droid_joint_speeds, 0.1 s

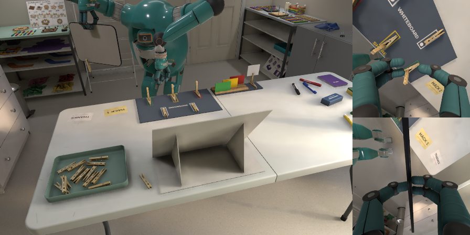R joints 128 57 -74 92 -63 103 -117, 457 -105 1154, 0 0 -100, 100 7 0, 1, tips 0 -11 129, 12 7 130, -12 7 131. L joints 121 81 -116 128 -87 60 66, 387 254 881, 1 -1 -100, 100 1 1, 25, tips 0 22 129, 12 -20 130, -12 -20 131. Torso joints 443. Base. Camera 1397 838 1451, -74 -37 -57, -43 90 -3

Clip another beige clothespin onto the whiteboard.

[0.01, -0.01, 0.00, -0.01, 0.00, 0.00, 0.01, 1.00, 0.000, 0.000, 0.000, 0.000, 0.000, 0.000, 0.000, 0.000, 0.000, 0.00, 0.01, 0.00, 0.00, 0.00, 0.00, -0.01, 0.80, 0.000, 0.000, 0.000, 0.000, 0.000, 0.000, 0.000, 0.000, 0.000, 0.000, -0.017, -0.166, 0.00]
